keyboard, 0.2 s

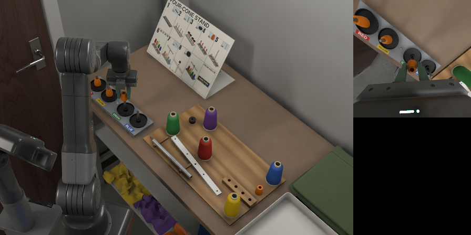R -190 1362 1277, 0 100 0, 100 0 -7, 27. Base. Camera 1469, 1 76 65, 100 -1 0

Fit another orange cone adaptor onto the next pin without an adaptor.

> f9 x5
